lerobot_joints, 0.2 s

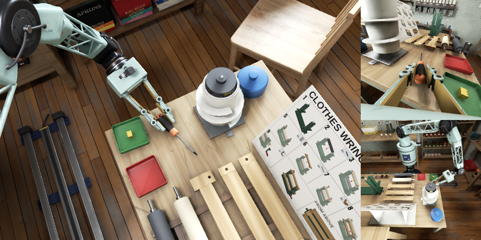R joints -52 73 81 -49 82 -22, 661 405 28, 27 -87 -41, -95 -30 0, 32. Torso joints 152. Camera 599 -61 1034, 10 40 -91, 90 -42 -8
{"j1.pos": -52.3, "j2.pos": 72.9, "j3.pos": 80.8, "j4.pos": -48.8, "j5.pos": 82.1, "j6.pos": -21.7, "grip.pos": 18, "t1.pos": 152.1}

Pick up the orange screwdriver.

{"j1.pos": -51.5, "j2.pos": 74.0, "j3.pos": 77.2, "j4.pos": -46.7, "j5.pos": 85.0, "j6.pos": -22.4, "grip.pos": 0, "t1.pos": 152.1}
